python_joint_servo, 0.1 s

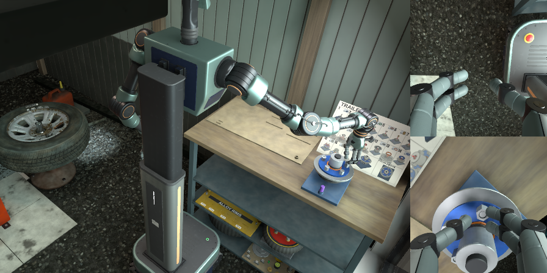R joints 34 46 46 37 -89 103, 484 -641 1001, 0 1 -100, -69 -73 -1, 19, tips 0 -18 146, 12 18 147, -12 17 147. L joints -32 8 73 0 -41 90, 105 329 660, -2 12 -99, -8 -99 -12, 30, tips 0 24 145, 12 -23 147, -12 -23 147. Torso joints 886. Base. Camera -906 -781 2028, 64 45 -62, 61 -79 6
right.servo_j([0.585, 0.799, 0.795, 0.647, -1.559, 1.802])
right.gripper.move(0.019)
right.move_thumb(0.000, -0.018, 0.146)
right.move_index(0.012, 0.018, 0.147)
right.move_middle(-0.012, 0.017, 0.147)
left.servo_j([-0.563, 0.144, 1.265, 0.001, -0.723, 1.563])
left.gripper.move(0.030)
left.move_thumb(0.000, 0.024, 0.145)
left.move_index(0.012, -0.023, 0.147)
left.move_middle(-0.012, -0.023, 0.147)
torso.move(0.886)
base.move(0.000, 0.000, 0.000)

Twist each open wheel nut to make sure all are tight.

right.servo_j([0.604, 0.778, 0.792, 0.618, -1.560, 1.605])
right.gripper.move(0.024)
right.move_thumb(0.000, -0.021, 0.146)
right.move_index(0.012, 0.020, 0.147)
right.move_middle(-0.012, 0.020, 0.147)
left.move_thumb(0.000, 0.024, 0.146)
